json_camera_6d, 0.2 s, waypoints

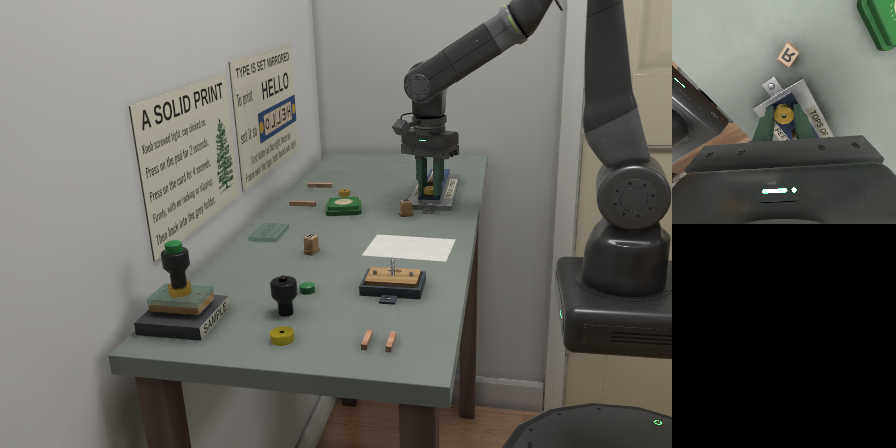R 195 -73 1372, 6 94 33, -75 -18 64, 26. Base. Camera 441, -6 -94 -33
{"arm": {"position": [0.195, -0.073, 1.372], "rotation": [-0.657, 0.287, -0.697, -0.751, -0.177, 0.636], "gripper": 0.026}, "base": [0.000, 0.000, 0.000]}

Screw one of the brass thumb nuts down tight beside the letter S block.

{"arm": {"position": [0.195, -0.074, 1.372], "rotation": [-0.671, 0.284, -0.685, -0.739, -0.182, 0.648], "gripper": 0.036}, "base": [0.000, 0.000, 0.000]}
